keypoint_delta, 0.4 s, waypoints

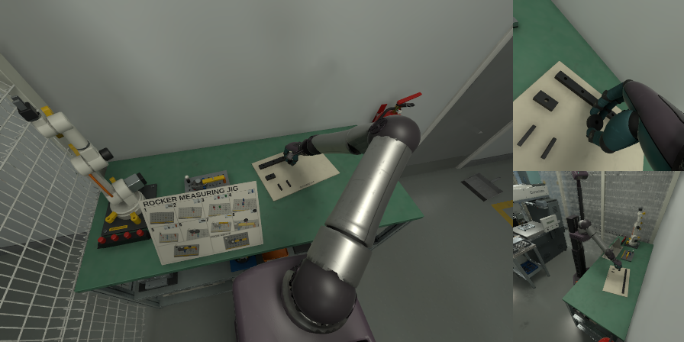R 163 800 668, 0 100 0, -48 0 88, 19, tips 15 29 124, 24 62 125, 6 63 125, -10 43 56, -22 42 51. Base. Head -11 53. Camera 927, 0 80 60, 100 0 0

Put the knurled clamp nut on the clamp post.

R338500473500500519499500480t500511497i499496499m500493497r500500500l501499501 B500500500
